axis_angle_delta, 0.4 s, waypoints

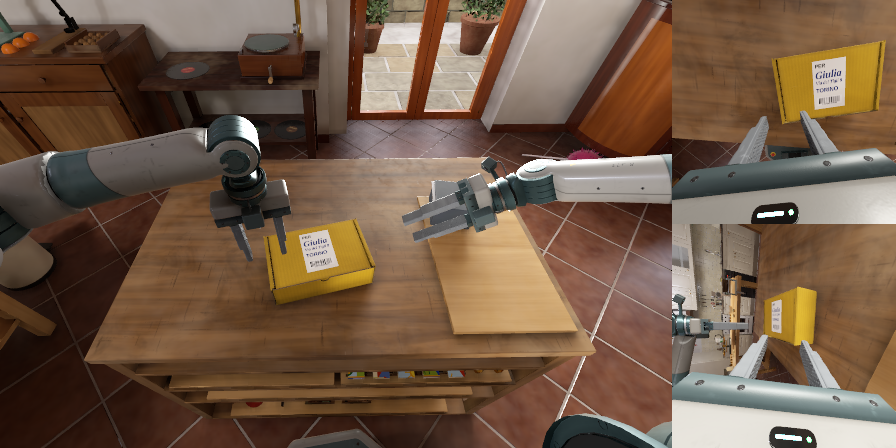R 545 -253 164, 9 86 -50, -5 -50 -87, 60. L 530 76 168, 1 -1 -100, 10 -99 1, 60. Base. Head -9 49. Camera 133 -14 687, 65 -10 -75, -15 -99 0

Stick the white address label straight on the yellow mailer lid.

right position: 0.0 0.0 0.0
left position: -1.2 10.0 2.3; rotation: 0.75 0.66 -0.03 0.3
base: 0.0 0.0 0.0
head: -0.1 -0.1
